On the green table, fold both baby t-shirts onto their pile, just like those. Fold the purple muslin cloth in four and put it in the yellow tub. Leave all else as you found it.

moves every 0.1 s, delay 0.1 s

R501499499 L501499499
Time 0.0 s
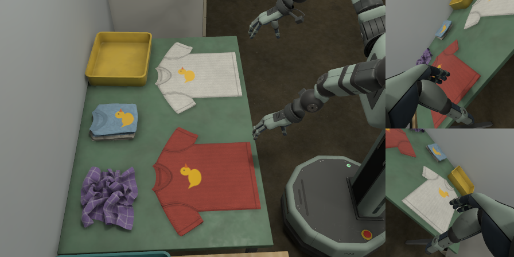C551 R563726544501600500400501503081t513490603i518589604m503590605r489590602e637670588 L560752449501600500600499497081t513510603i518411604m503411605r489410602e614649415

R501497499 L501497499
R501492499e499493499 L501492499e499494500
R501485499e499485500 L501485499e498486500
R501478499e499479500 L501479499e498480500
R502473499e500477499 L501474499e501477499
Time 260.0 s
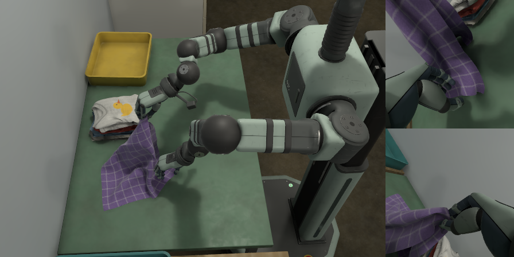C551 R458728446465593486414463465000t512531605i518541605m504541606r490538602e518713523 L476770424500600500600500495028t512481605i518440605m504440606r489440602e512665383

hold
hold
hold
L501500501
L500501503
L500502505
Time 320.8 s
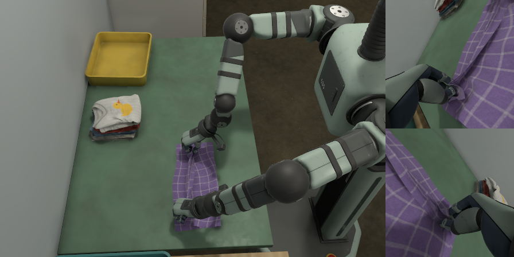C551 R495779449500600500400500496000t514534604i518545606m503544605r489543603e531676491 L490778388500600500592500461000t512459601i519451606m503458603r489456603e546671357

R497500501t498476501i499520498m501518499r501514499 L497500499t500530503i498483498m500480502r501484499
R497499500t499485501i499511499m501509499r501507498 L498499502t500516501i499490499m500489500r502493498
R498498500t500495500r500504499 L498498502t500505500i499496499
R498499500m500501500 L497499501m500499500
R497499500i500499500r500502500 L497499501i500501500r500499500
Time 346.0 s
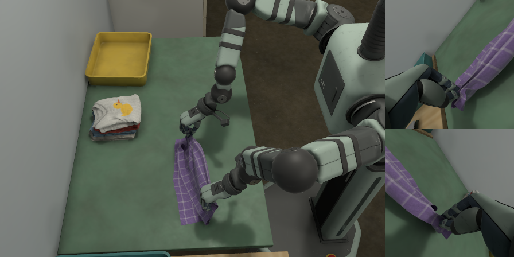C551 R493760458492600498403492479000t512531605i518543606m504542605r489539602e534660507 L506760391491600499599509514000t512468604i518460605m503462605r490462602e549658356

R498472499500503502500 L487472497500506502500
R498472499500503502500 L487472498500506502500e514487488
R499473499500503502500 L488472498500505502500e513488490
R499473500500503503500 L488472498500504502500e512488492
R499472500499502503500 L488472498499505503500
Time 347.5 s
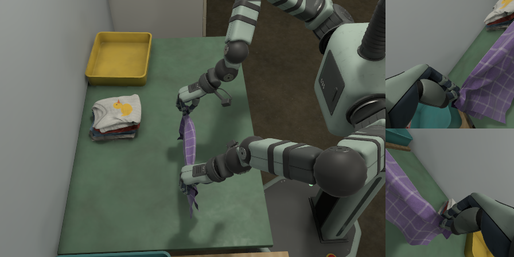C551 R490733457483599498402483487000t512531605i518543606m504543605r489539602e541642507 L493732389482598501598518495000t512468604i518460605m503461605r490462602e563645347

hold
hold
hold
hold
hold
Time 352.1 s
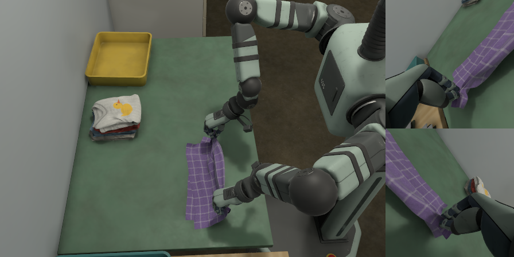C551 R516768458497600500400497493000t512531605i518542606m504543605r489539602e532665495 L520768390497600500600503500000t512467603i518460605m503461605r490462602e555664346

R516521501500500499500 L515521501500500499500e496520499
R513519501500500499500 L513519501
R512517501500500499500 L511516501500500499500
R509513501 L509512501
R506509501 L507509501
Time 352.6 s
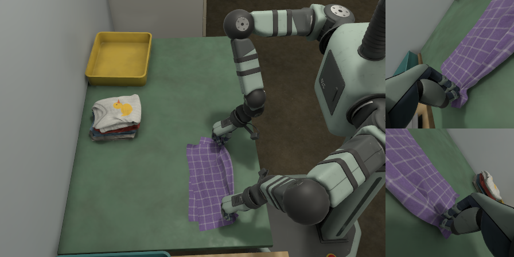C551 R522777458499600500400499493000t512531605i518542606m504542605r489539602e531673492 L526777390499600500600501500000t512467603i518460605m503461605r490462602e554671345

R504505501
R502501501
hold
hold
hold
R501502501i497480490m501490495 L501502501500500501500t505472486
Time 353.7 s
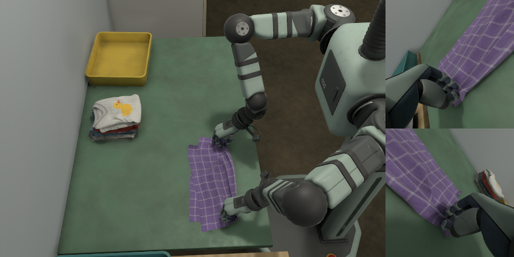C551 R524780458499600500400499493016t512525604i517553605m503554605r488556603e531676491 L526779390497600500600503500016t513474604i519446606m503445605r489444603e553674346

R503501501t501485500i502515499m500509500r501506499 L499500500t500516500m500490499r500494499
Rt501488500i501511499m500507500r501503500 L500501501t500513500i499498500m500497500
Ri500504499m500505500 L500501501t500510500m500501501
R503501501t500499500i499501500m500502500r501500500 Lt500502501i500501500m500499501r500499500
Rt500511500i499495501m500498500r500497500 L500501501t500492500i500502500m500499500r500503500
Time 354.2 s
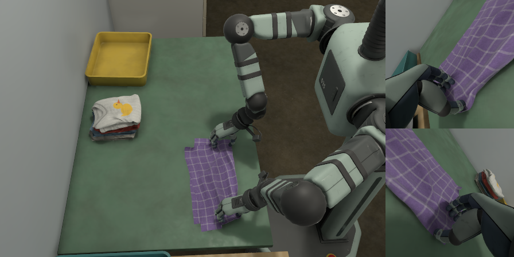C551 R524780458499600500400499493041t513512604i518567604m503564605r489562602e531676490 L525779390497600500600503500037t513487604i518438605m503437605r489438602e553674346

R503501500500500499500t501521497i499490500m500494499 L499501501499500499500t501485499i500505499m500501499
Rt502531492i499484498m500491498 L498501500t501480497i500507499m500503499
Rt502526491i500486497m500492498 L498500500t501485497
R501496501500499500500t501512496i500492498m500494499r500497500 L499496500500501500500t500494499m500503500r500503500
R502490501500498500500t499498502i500499500m500497500r500495500 L501491501500503500500t500501501i500501500r500504500
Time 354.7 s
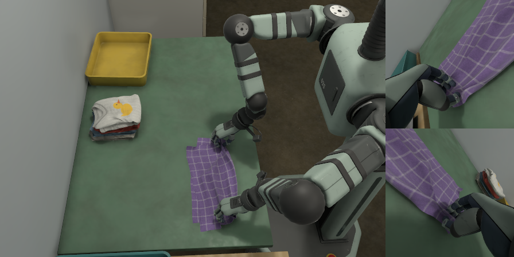C551 R525780458500600500400500493001t515541598i517553603m503555603r489559602e531676490 L524780390498600500600502500015t514469602i518445604m503439605r489441602e552674347

R501485501500496500500t499492504i500501501m500499501r500495500e500487510 L501486501500505501500t499504501i500499500
R500483501500494500500t499491504i500502501r500496500e501483515 L499483500500506501500t499504501r500503500
R498485502500492500500t499492503i500502501m500500501r500497500 L498485499500508500500t500503501m500501500
R497489502500490500500t499485504i500505502m500505502r500506500 L497489499500509500500t500510502i500495501m500499501r500494500
R495492502500489500500t499484502i500507501m500508501r500509500 L495491499500511500500t500510502i500494501m500498501r500492500
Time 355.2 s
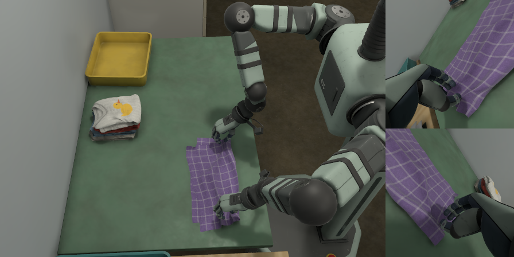C551 R524773458500600500402500480013t513530603i517556605m503555604r489554602e532668497 L523772389498600500599502487020t513475604i518443605m503441605r489445602e557667343

R493493502500488500500t500487502 L493493498500512500500
R491493502500488500500m500504500 L492494498500512500500t500504500
R490494502499487500500 L491494498499513500500
R488495503499486500500 L490495497499514500500
R486496503500485500500 L488496497500514500500
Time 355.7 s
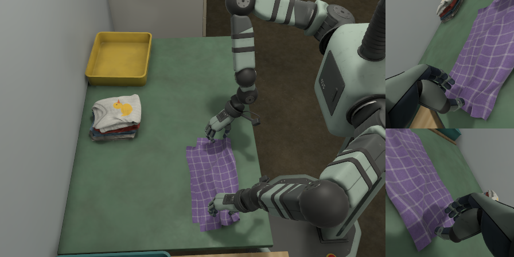C551 R518770459500600500409500458032t513517605i517562605m503561605r489562602e533662509 L518769388498600500593502464031t513483605i518438605m503439606r489438602e560664340

R486497502500486500500 L489497497500513500500
R487498501500487500500 L490497497500512500500
R490499501500490501500 L492499498500510500500
R493499502500493501500 L494499499500507500500
R497499501500496500500 Le500503499
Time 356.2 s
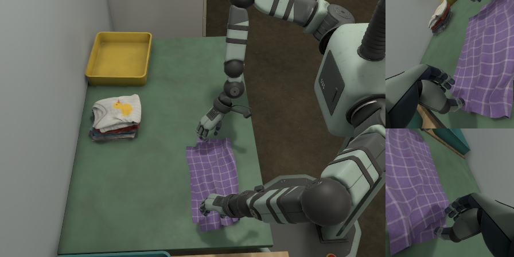C551 R512769460500600500420500440032t513517605i517562605m503561605r489562602e535661515 L513769386499600501584502446032t513483605i518438605m503439606r489438602e560663341

L500499500
hold
hold
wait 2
R501500501
R502501501
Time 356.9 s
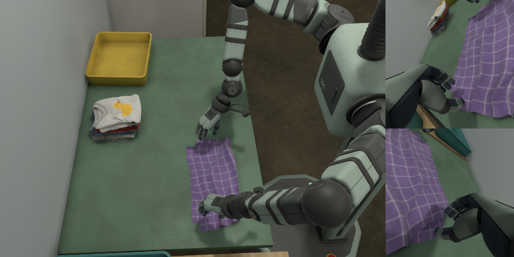C551 R511769460500600500420500440032t513517605i517562605m503561605r489562602e535661515 L513769386499600501584502446032t513483605i518438605m503439606r489438602e561663340

hold
R501500501
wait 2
R499500501500499500500t500497500i500503500m500503500r500503500 L499500500
R498500500500498500500t500494500i500507500m500507500r500507500 L498501499500501501500
R496501499500497500500t500491500i500510500m500510500r500510500 L497501499501501501500
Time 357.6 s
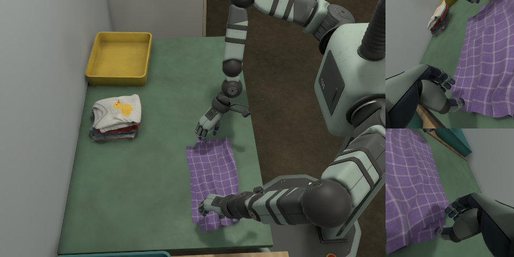C551 R511769460500600500421500439033t513516605i517562605m503562605r489562602e535661515 L513769386499600501584502446032t513483605i518438605m503439606r489438602e560663340

R493502499500496500500t500489500i500511500m500511500r500511500 L495502498501500502500
R491503499500495500500t500488500i500511500m500511500r500511500 L493503497501500502500
R490503499499494500500t500488500i500511500m500511500r500511500 L493504497501500502500
R490503498499494500500 L493503497501500502500
R490503499500494501500 L493503497501500502500
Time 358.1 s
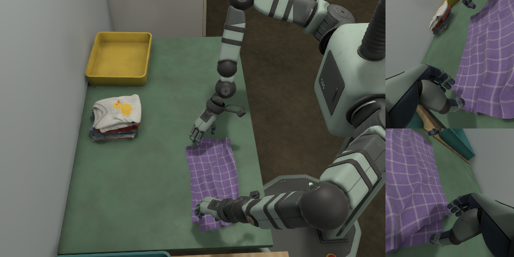C551 R507771459500600500426500433064t513501605i517578605m503578605r489578602e534663515 L509771385496600503584505445032t513483605i518438605m503439606r489438602e560666340

R491503498500493501500 L492503497501500502500
R490503498500493500500 L493503497501500502500
R490504499500494500500 L493503497501500502500
R490503499500494500500 L492503497502500502500
R491503499500495500500 L493503497501500502500
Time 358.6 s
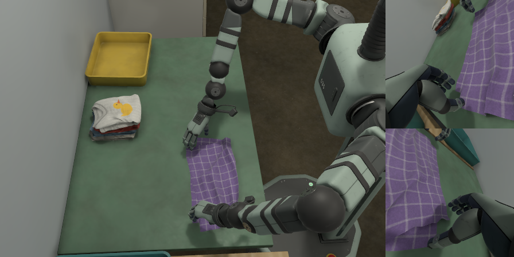C551 R501773458500600500435500424073t513496605i517582605m503582605r489582602e533666513 L504773382492600505583509446032t513483605i518438605m503439606r489438602e559670340

R492502499499495500500 L495502497501500502500
R495502499499496501500 L497502499
R497501500500498501500 L498501499
R499500500500499500500
L500499500
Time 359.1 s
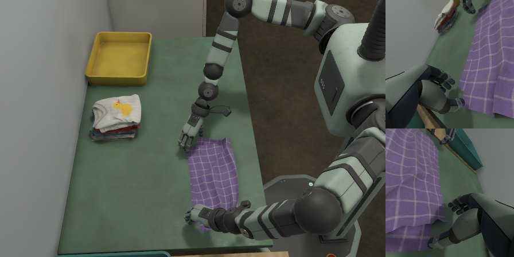C551 R497774457499600499441499420073t513497605i517582605m503582605r489582602e533668512 L502774381490599506583512446032t513483605i518438605m503439606r489438602e558671340

hold
hold
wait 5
R501501500 L501501501
R501503501 L501502501
R501507501500499500500 L501504501
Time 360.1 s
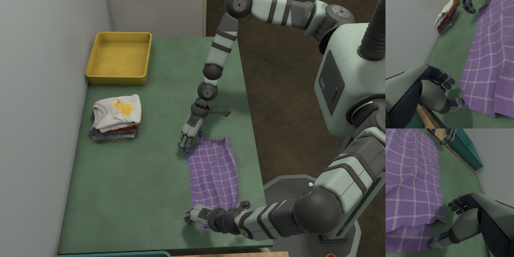C551 R497775457500600499441499419073t513496605i517582605m503582605r489582602e533668512 L501775381490599506583512446032t513483605i518438605m503439606r489438602e558672340

R501509501 L501506500
R501511501500498500500 L501508500
R502511501 L501507501
R501508501 L501505501
R502505501500499500500 L501503501500500501500
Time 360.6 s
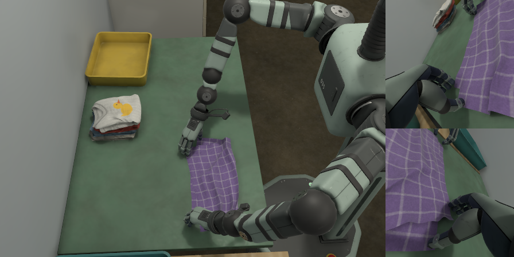C551 R497780457500600499443499418073t513496605i517582605m503582605r489582602e532673511 L501779381490599506583512446032t513483605i518438605m503439606r489438602e557675341

R502504502t500501500 L501502501
hold
Rt500502500
hold
Ri500498500m500498500r500499500 L500501501
R500503503t500505500i500494500m500494500r500495500 L498501502
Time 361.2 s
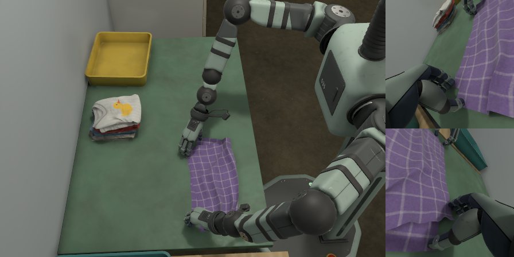C551 R497780457500600499443499418073t512496604i517582605m503582605r489582602e532673511 L501779381489599506583512446032t513483604i518438605m503439606r489438602e557675341

R499503504t500509500i500491500m500491500r500492500 L495501503
R499503505t500512500i500489500m500488500r500489500 L493501504
R499503505500499501500t500514500i500489500m500488500r500489500 L493501504
R498503505t500514500i500488500m500488500r500489500 L493501504
R498504504500499500500t499514500i500488500m500489500r500489500 L493501504
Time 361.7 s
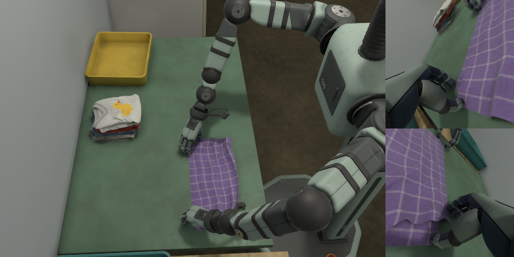C551 R497780458499600499444499417053t513503604i517570605m503569605r489569602e532673511 L498779383490599506583512446032t513483604i518438605m503439606r489438602e555676343

R498504504t499514500i500495500m500495500r500495500 L493501504
R498504504500499500500t499512500i500495500m500495500r500495500 L494500504
R498504505t500505500m500499500r500495500 L496498503
R498504505500499500500t501516497i500489498m500494499r500493500 L498495501
R499504505t502527492i500483495m500491497r500494500 L500492501
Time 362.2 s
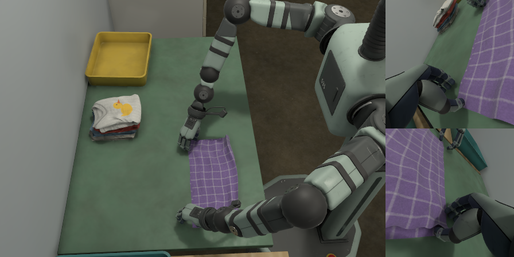C551 R495780459500600500445500416032t514516604i517561605m503560605r489559602e532673512 L495779384490599506583512446032t513483604i518438605m503439606r489438602e553676345

R499503504499498501500t502529490i500482494m500489497r500495500 L501492500
R499502504t501518494i499488497m500491498r500495500 L501492501
R499500504500498500500t500503500i499495500m500495500r500494500 L502492501
R499500504t500498502i499497501m500498501r500494500 L501491501
R498501504500498500500t500496502i500498501m500499501r500495500 L501492500
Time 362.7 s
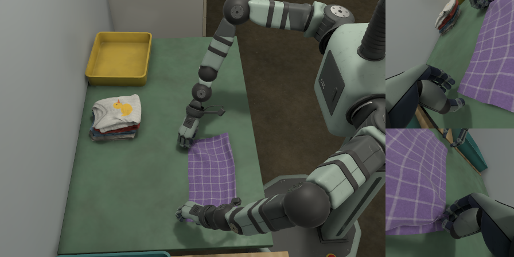C551 R494781460500600499448499415000t514535600i517548603m503549603r489550602e532674513 L495775384489599506583512446032t513483604i518438605m503439606r489438602e554673344

R498502505500498500500t499495502m500499501r500495500 L501493500
R499502505501498500500t499495502i501500501m500499501r500496500 L501493501
R500502504t499496502 L501495501
Rt499496502r500498500
hold
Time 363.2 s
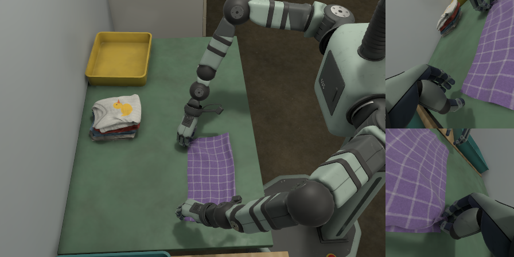C551 R493780461499600499451499413004t513530603i518546604m503548604r489544603e532674513 L495772384490599506583512446032t513483604i518438605m503439606r489438602e555670344

Rt499496501r500498500
R501502502500500500500i500501501m500499501
hold
Ri500502501 L500500501
Ri500502501
L500499501
hold
Rt500498501
Rr500499500
Rt500497501i500503501m500501500r500501500 L502497502t500501500i500499500m500498500r500499500
R501501502t500493501i500508501m500507500r500509501 L504494505499502499500
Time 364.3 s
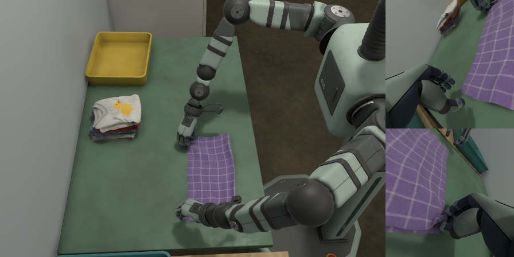C551 R493780461499600499451498413006t513528604i518546605m503547605r489542603e532674513 L495772384490599506583512446032t513483604i518438605m503439606r489438602e555670344

R501498501t500489501i500514501m500511500r500515501 L507489510499505498500
R502495500500499500500t500489501i500515501m500512500r500516500 L511484515499508498500e501487502
R502492499500498500500t500491500i500513500m500511500e501497502 L513483519498510498500e501487502
R501491499500497500500t500496500i500506499r500507499 L515485522498511498500e498488506
R501491499500497500500i500502499r500505499 L516490526498513498500
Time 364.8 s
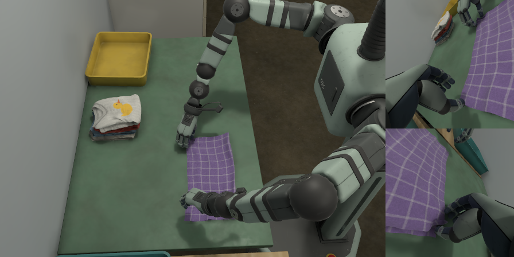C551 R493778461499600499452499412032t513516604i518562606m503561605r489559603e532673513 L499765391493600505576508436034t513484604i518437605m503437606r489437602e556665344

R501492500500496500500 L516495528498514498500
R502493500500495500500 L515497530499514499500
R502493500500494500500 L515498531499514499500
R503493500500493500500 L516498533499515499500
R504494501500493500500 L515498533499515500500
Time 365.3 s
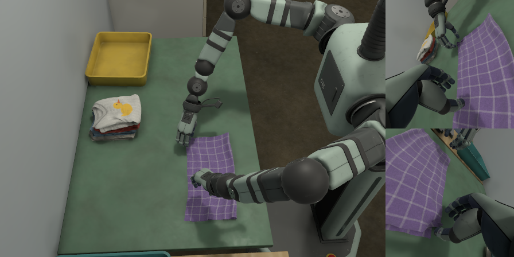C551 R493774460500600499462499408035t513515604i518563605m503563605r489563602e533669513 L508763408497600504555504417034t513484604i518437605m503437606r489437602e551660353

R504495501501493500500 L515499534500514500500
R504496500501492500500 L514499534500513500500
R503496500500492500500 L513499533499513500500
R504497500500492500500 L513499533499512500500
R504498501500493500500 L512500533499511499500
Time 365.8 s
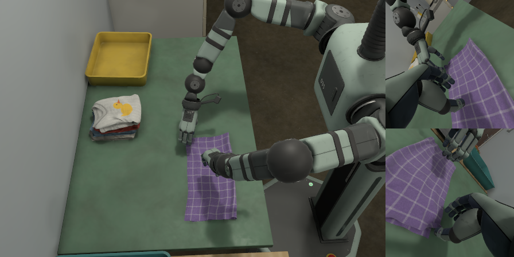C551 R495772460500600500475500403035t513515604i518563605m503563605r489563602e533668513 L515763426498600503533503406034t513484604i518437605m503437606r489437602e545659364

R504499501500493500500 L512501533500510499500
R504500501500493500500 L512504532500509500500e490508523
R505500501500493500500 L512507532499509500500e490511524
R505500501500492500500 L511509531499508500500
R505500501500492500500 L510510532500507500500
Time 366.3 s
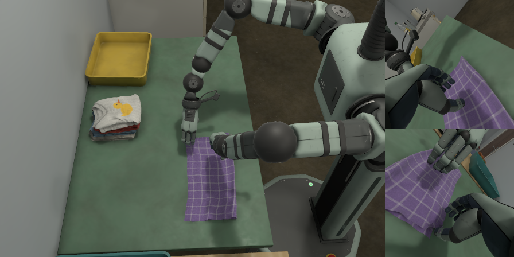C551 R497772461500600500489500401035t513515604i518563605m503563605r489563602e533668512 L521766443500600502516502401034t513484604i518437605m503437606r489437602e540662377

R505500501500493500500 L509511532500507500500
R504501501500494500500 L508511531499506500500
R504501501500494500500 L507511530500505500500
R504501500500494500500 L505510526500504501500
R503501500500496500500 L503508521500503501500
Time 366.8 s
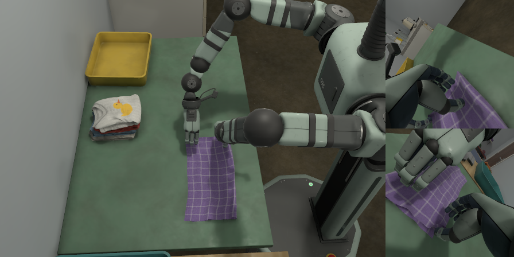C551 R498773462500600499501499400035t513515604i518563605m503563605r489563602e532669511 L524772459500600501506501400034t513484604i518437605m503437606r489437602e537669391

R503501500501497500500 L502506515500502500500
L502503509
L501501503
hold
hold
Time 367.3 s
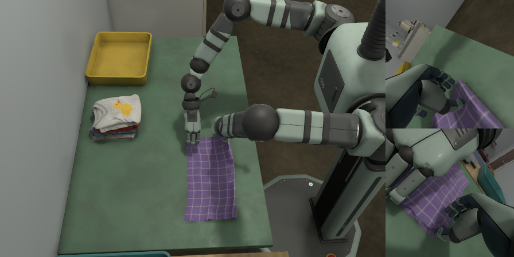C551 R499774462500600500504500400035t513515604i518563605m503563605r489563602e532669510 L524774464500600501504501400034t513484604i518437605m503437606r489437602e536671396

hold
hold
hold
R501500498 L502499498
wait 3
R502501500 L500502499
R502504499 L500504499
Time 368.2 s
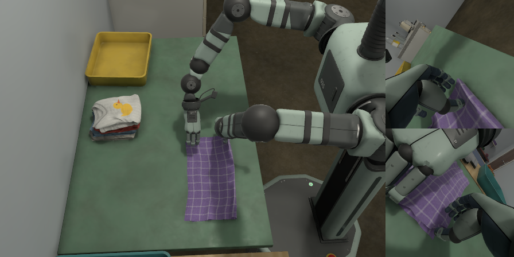C551 R499774461500600500504500400035t513515604i518563605m503563605r489563602e532670510 L525774463500600501504501400034t513484604i518437605m503437606r489437602e536671395

R502508499 L501508498
R502510498 L501510498
R502511498 L501511498
R502511498499500500500 L501510499
R502508499 L500508499
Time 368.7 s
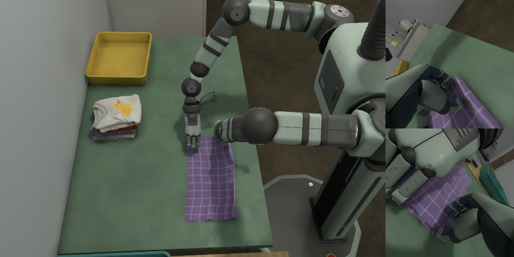C551 R499778461500600500504500400035t513515604i518563605m503563605r489563602e532673509 L524778463500600501504501400034t513484604i518437605m503437606r489437602e536674396

R502505500 L501505499
R502504500t500501500 L501505498
hold
Ri500500501
hold
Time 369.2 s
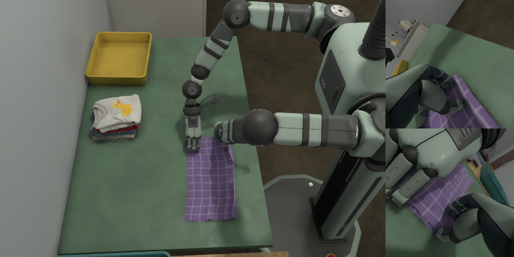C551 R499780461500600499503499400035t513515604i518562605m503562605r489563602e531676509 L524779463500600502504502400034t513484604i518438605m503437605r489437602e536676396

Rt500503500i500499501m500499501r500499500 Lt500498500i500502500m500502500r500502500
Rt500505500i500496500m500496500r500495500 Lt500495500i500505500m500505500r500505500
Rt500505500i500495500m500495500
Rt500505500i500494500m500495500r500495500 Li500505500m500505500r500505500
Rt500505500m500495500r500495500 Lt500495500i500505500m500505500r500505500
Rt500505500i500494500m500495500r500495500 Li500505500m500505500r500505500
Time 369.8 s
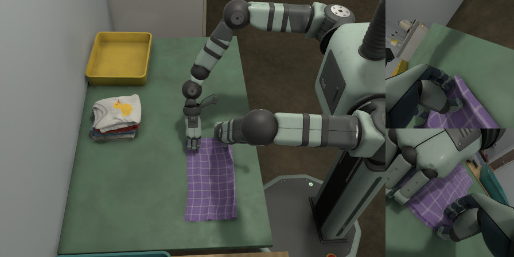C551 R500780460500600499504499400026t512519605i517558606m503557605r489557602e531676509 L524779463500600501504501400028t513483604i518442605m503442605r489443602e536676396

Rt500505500i500494500m500495500r500495500 Lt500495500i500505500m500505500r500505500
Rt500505500i500494500m500495500r500495500 Lt500495500i500506500m500505500r500505500
Rt500505500i500493500m500495500r500495500 Lt500494500i500506500m500505500r500505500
Rt500505500i500498500m500495500r500495500 Lt500499500i500507500m500505500r500505500
Rt500505500m500495500r500495500 Li500502499m500505500r500505500
